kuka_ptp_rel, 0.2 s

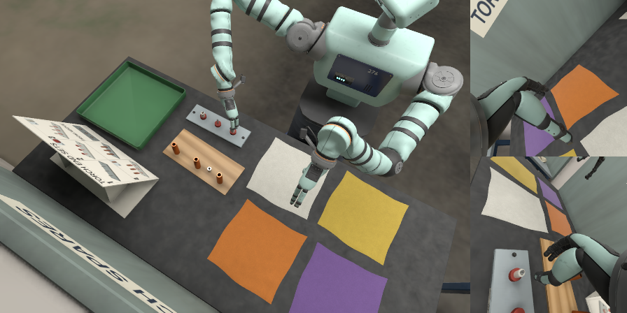R joints 36 112 -56 129 114 -24 -19, 363 -348 112, 5 -1 -100, 73 69 3, 33, tips 12 17 104, 18 62 105, 4 62 106. L joints 76 6 -24 85 76 -147 104, 551 -19 267, 0 0 -100, -100 0 0, 81, tips 13 10 103, 18 -89 104, 3 -89 105. Torso joints 279. Base. Camera 874 -79 1028, -38 -19 -91, -47 88 2

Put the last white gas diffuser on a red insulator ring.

R: PTP_REL {A1 2.20, A2 -5.87, A3 2.81, A4 -4.41, A5 -8.52, A6 -6.06, A7 15.54}
R: GRIP(33.4)
